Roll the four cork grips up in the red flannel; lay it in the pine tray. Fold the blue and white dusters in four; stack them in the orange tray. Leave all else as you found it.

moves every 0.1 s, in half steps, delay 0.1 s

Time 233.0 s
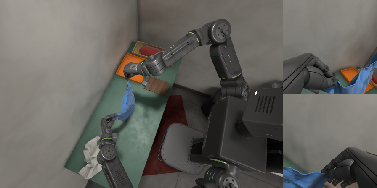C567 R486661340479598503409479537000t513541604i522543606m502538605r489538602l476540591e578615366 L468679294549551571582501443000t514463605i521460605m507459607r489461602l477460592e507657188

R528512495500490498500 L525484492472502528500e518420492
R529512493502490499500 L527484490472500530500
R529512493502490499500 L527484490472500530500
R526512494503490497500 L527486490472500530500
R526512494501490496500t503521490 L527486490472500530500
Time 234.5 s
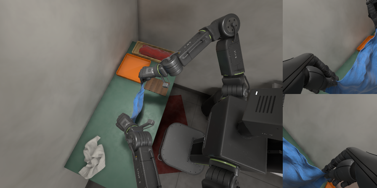C567 R506667338482598502403482516000t512542604i522543606m502539605r489538602l476540591e591617376 L486671288500597523576515437000t514463605i521460605m507459607r489461602l477460592e518625188

R516508494502494499500 L518492492481500520500
R507506496
Re542504514
hold
hold
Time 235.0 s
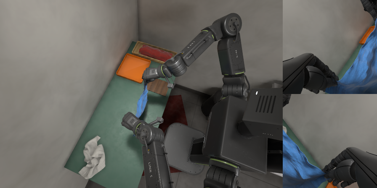C567 R510669337483598503402482512000t512542604i522543606m502539605r489538602l476540591e594618377 L490669286487598511574517435000t514463605i521460605m507459607r489461602l477460592e520619190

hold
hold
hold
hold
hold
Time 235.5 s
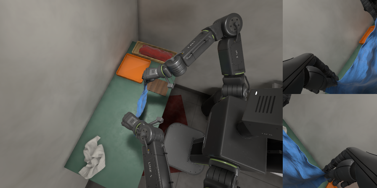C567 R510669337483598503402483512000t512542604i522543606m502539605r489538602l476540591e594618377 L490669286487599511574517435000t514463605i521460605m507459607r489461602l477460592e520620190

hold
hold
R496504499 L496504499
R498510500 L496510499
R500520500 L499518498
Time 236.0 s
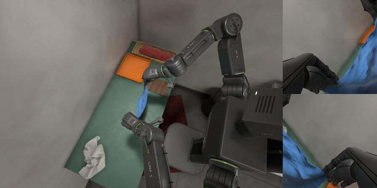C567 R510669337483598503402483512000t512542604i522543606m502539605r489538602l476540591e594618377 L490669286487599511574517435000t514463605i521460605m507459607r489461602l477460592e520620190

R500532500 L499530498500498500500e503480519
R502542500498502500500e527530531 L499540496500496500500
R502548500e526542537 L499548496500494500500
R501550502 L497550495500494500500e489504518
R497550503 L493550496500494500500e482516516
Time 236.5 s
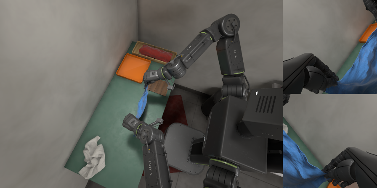C567 R511674337483598502402483512000t512542604i522543606m502539605r489538602l476540591e593621379 L490674285487598511575517436000t514463605i521460605m507459607r489461602l477460592e519620190

R491548504500502500500 L488548499500494500500
R482548506 L481546503
R475548508 L476546506500494500500
R470546511500502500500 L471546509500494500500
R469546511 L469546511500494500500
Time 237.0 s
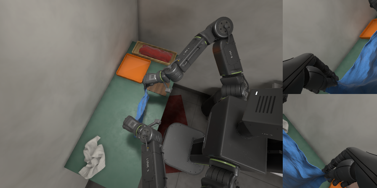C567 R509684338483598502402483513000t512542604i522543606m502539605r489538602l476540591e590626381 L488684286486598510578517439000t514463605i521460605m507459607r489461602l477460592e515626192

R467544510500502500500 L466544512500494500500
R462544511500502500500 L464542514
R459540515e503538519 L459540515502496500500
R457540516500502500500e502538519 L457540516502496500500
R454540518 L455540516
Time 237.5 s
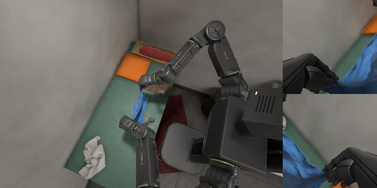C567 R503692340483599502403483515000t512542604i522543606m502539605r489538602l476540591e584631381 L482692288486598510580517442000t514463605i521460605m507459607r489461602l477460592e510630197

R454540518500502500500 L454540518500496500500
R455538516 L455540516e481524535
R455538516502502500500 L455540516500496500500e482526533
R453540517502502500500 L455540516
R453542517 L453540517
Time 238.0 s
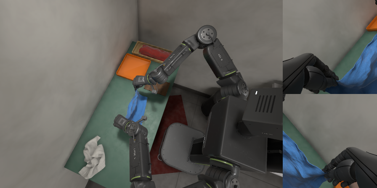C567 R494700344483599502403483516000t512542604i522543606m502539605r489538602l476540591e578638381 L473700292486598510581517444000t514463605i521460605m507459607r489461602l477460592e506636202

R450542519 L452542519
R450542519 L450544519
R450542519 L450544519
R450542519 L450542519
R457536516e498512501 L457536516
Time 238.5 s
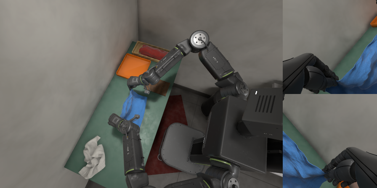C567 R485708348483599503403483516000t512542604i522543606m502539605r489538602l476540591e571643378 L464708295486599510582517445000t514463605i521460605m507459607r489461602l477460592e503643208

R466530514 L466530512
R478518507 L478520507
Le502486517
R494506501
R496504501
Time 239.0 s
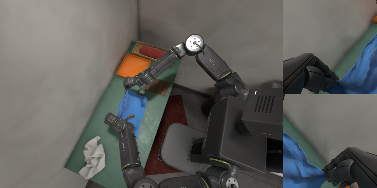C567 R479713350483599503403483516000t512542604i522543606m502539605r489538602l476540591e567646376 L458713298486598510582517445000t514463605i521460605m507459607r489461602l477460592e501647212

hold
hold
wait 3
R498504500
hold
hold
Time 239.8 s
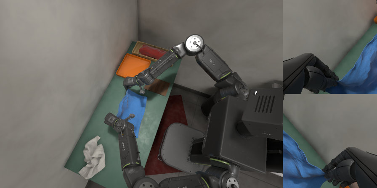C567 R479713350483598503403483516000t512542604i522543606m502539605r489538602l476540591e567646376 L458713298485598510582518445000t514463605i521460605m507459607r489461602l477460592e501646213

R496504501
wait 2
R500504498 L505506497
R507506496 L514508493
R518510492500498502500 L530512487502500500500
R525514490500496502500 L539514483
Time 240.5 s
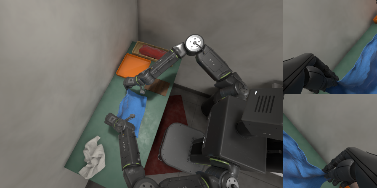C567 R480713350483598503403483516000t512542604i522543606m502539605r489538602l476540591e567646376 L459713297485598510582518445000t514463605i521460605m507459607r489461602l477460592e502646212

R530516489 L546516480501498502500
R531516489501496502500 L548516481501498502500
R531516489501496502500 L548516479e504492484
R531518489501496502500 L548518479502500500500e503492486
R532520487500494502500 L546520480502500500500e502494490
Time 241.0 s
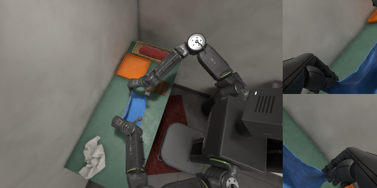C567 R486716348481598503403480514000t512542604i522543606m502539605r489538602l476540591e571648380 L469715294483598511582520446000t514463605i521460605m507459607r489461602l477460592e502648206

R530522489500496502500 L544522480501500502500e501500494
R529524491501496504500 L542526481501500502500
R527528490501496504500 L539528483503500503500
R527530490501494504500 L537530484503500503500
R527532490 L537532484503500503500
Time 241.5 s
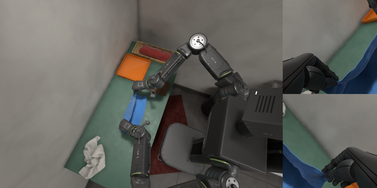C567 R493719346478597502403478511000t512542604i522543606m502539605r489538602l476540591e576652383 L479719290482598512581522446000t514463605i521460605m507459607r489461602l477460592e502651202

R527532490500496502500 L537532484
R527532490499496504500 L537534484503500503500
R527536490501494504500e546520524 L534536486e495514511
R527538492501494504500e546522524 L534538486503500503500e496518517
R527544492501496504500e544526521 L534542486503500503500e494518517
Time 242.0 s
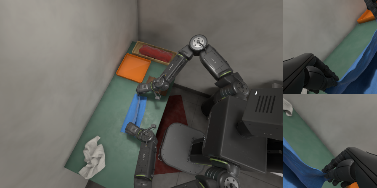C567 R499725344475597502404475507000t512542604i522543606m502539605r489538602l476540591e579658386 L487725287479597514581525446000t514463605i521460605m507459607r489461602l477460592e502656199

R525546492501496504500e546532524 L535548484503500505500
R525550492501496506500 L534550486503500505500
R523550491501496506500 L532550485503500505500
R520544495 L528544488503500503500
R516534496499498504500 L521534491503500503500e499534514
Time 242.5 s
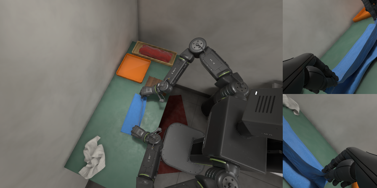C567 R505734342471596501404471504000t512542604i522543606m502539605r489538602l476540591e582665388 L494734284476596516580529447000t514463605i521460605m507459607r489461602l477460592e502663200

R507522496500498502500 L512522495e498522510
hold
hold
hold
hold
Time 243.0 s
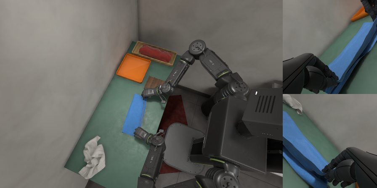C567 R507738342469595501405469503000t512542604i522543606m502539605r489538602l476540591e584669388 L498738283475595517579531447000t514463605i521460605m507459607r489461602l477460592e503668199

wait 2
R498506500 L497508497
R500510500 L499512496
R500516500 L501516494
R502518499 L502520492e500518508
R500518498 L502518492e501520504
R500516498 L499516494e503524505
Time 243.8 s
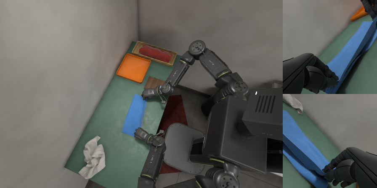C567 R508739342469595501405469503000t512542604i522543606m502539605r489538602l476540591e584670388 L498739282475595517579530447000t514463605i521460605m507459607r489461602l477460592e503670198

R498512500 L499512496
L499512498500500500500
L496506499
hold
hold
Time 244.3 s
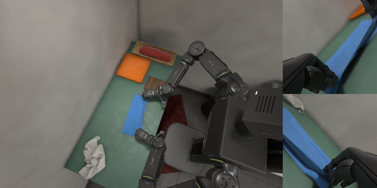C567 R508741341469595501405469503000t512542604i522543606m502539605r489538602l476540591e584671388 L499741281474595517579531447000t514463605i521460605m507459607r489461602l477460592e504673197

R498504500t503517492i495489495m502495497r500502500l500502501 Lt500480491i495508496m497507495r500499500l500498500
R500504500t501502498i496497498m501504499r499510501l499509502 L499504498t499495496i496500499m497498497r499491501l498492501
R502504500t500484501i497509500m501515500r499517501l499517501 Lt499511500i498489501m499486500r499483500l499484501
R504504501t500480501i497514499m500517500r499517500l500516500 L501504496t500518500i500488500m499486500r499483500l500484500
R504504499t501475501i497515499m501515500r501511499l501510499 L501502496t500518500i499484499m499487499r501489499
R504504499502498499500t500486500i498510499m501509500r501506499l501506499 L503502497t500510500i499490500m499492499r501494499l501494499
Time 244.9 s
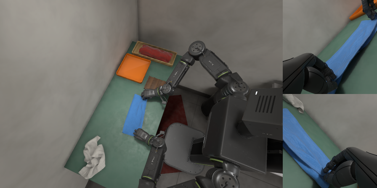C567 R509741342469595501405469503007t512531604i519551606m503551605r488553603l475555593e585671388 L499741281474595517579531447010t513472605i518450606m504448606r488447603l475446593e504673196

R504504499t500494500i500503500m500503500e526488511 L503502497t500503500m500496500r501497500l501496499
R504504499t500499500 L503504497m500499500
R502504499500500500500t500501500i500498500 L501504496t500499500i500501500
R504504499i500499500 L501504496
L501504496
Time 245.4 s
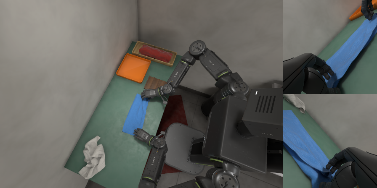C567 R511741341469595501405469502028t513519604i518559605m503559605r489559602l476561592e585670389 L500741280474595517579531447027t513481605i517441606m503441605r489440602l477439591e504673196

R502504500 L501504496502500500500
hold
hold
L498504500500500500500
hold
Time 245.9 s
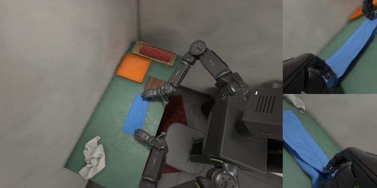C567 R512741342469595501405469502027t513520604i518559605m503559605r489559602l476561592e586670389 L501741280474595517579531447027t513480604i517441606m503441605r489440602l477439591e504674195

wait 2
R504496499500500498500 L501496496499500498500
R513486499499500496500 L504488493496500493500
R520470501499500494500 L506472485493504488500
R524458502498500491500 L503458480489510487500
R521444507500500490500e570464524 L494446476489516487500e505432472
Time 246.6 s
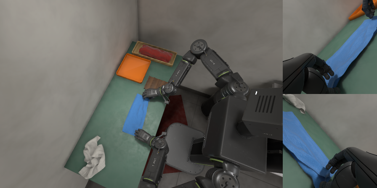C567 R514739342471596501404471503027t513520604i518559605m503559605r489559602l476561592e587669390 L502739279477596516580528446027t513480604i517441606m503441605r489440602l477439591e504672194

R518438509500500490500e559474519 L486438474491522487500e513422462
R516434512500500490500e573458520 L478434474493524488500e522426452
R515436514500500492500e572452518 L476434473492526490500e529444449
R512442511499500494500 L479444478494522492500
R508456508499500494500 L483456484496518493500
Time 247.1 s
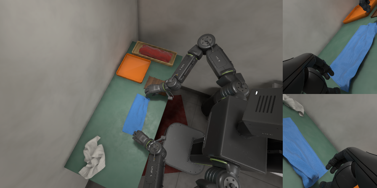C567 R518726344477597501403477503027t513520604i518559605m503559605r489559602l476561592e595661392 L500726274487598511573517434027t513480604i517441606m503441605r489440602l477439591e509659182

R503476505 L488474489
R500490502 L491488494
hold
hold
hold
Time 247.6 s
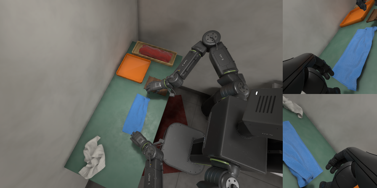C567 R520720345479598501402479503027t513520604i518559605m503559605r489559602l476561592e598657393 L499720271490599510568514428027t513480604i517441606m503441605r489440602l477439591e513656177

R490512498500502498500
R481520495499506494500
R469532492499512489500
R459540492499516485500
R453546490498520485500
R451548490498520485500
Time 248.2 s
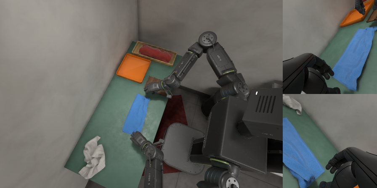C567 R517723344484599501402484508027t513520604i518559605m503559605r489559602l476561592e591657391 L499720271490599510568514428027t513480604i517441606m503441605r489440602l477439591e513656177

R455550491498520485500
R461554492499518485500e461506482
R467556494499518487500e472514487
R471558493499516487500e476514488
R477552494499514489500
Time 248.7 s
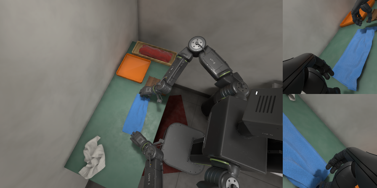C567 R509733342495600501403495522027t513520604i518559605m503559605r489559602l476561592e577660385 L499720271490599510568514428027t513480604i517441606m503441605r489440602l477439591e513656177

R483542496498510491500
R488526497
hold
hold
R496504501
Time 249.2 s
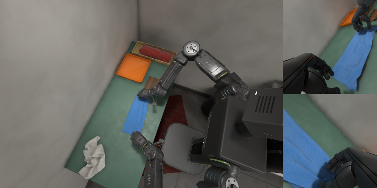C567 R506741341500600500404500528027t513520604i518559605m503559605r489559602l476561592e571664382 L499720271490599510568514428027t513480604i517441606m503441605r489440602l477439591e513656177

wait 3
R496506499
hold
R496508499
R498508500
R498508500
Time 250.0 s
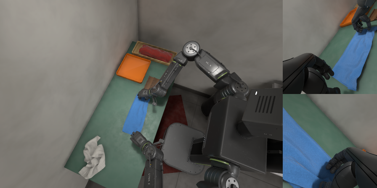C567 R506741341500600500404500528027t513520604i518559605m503559605r489559602l476561592e571664381 L499720271490599510568514428027t513480604i517441606m503441605r489440602l477439591e513656177

R498508500
R496508499
hold
hold
hold
hold
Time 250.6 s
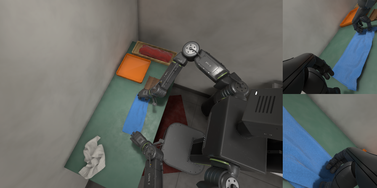C567 R506742341500600500404500528027t513520604i518559605m503559605r489559602l476561592e571664381 L499720271490599510568514428027t513480604i517441606m503441605r489440602l477439591e513656177

hold
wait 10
R496506501
hold
R496508501t500500501
R498508500
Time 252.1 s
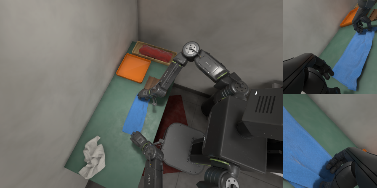C567 R506742341500600500404500528027t513520604i518559605m503559605r489559602l476561592e571665381 L499720271490599510568514428027t513480604i517441606m503441605r489440602l477439591e513656177

R498510500
hold
hold
R496508501t500499500
hold
Rt500499499
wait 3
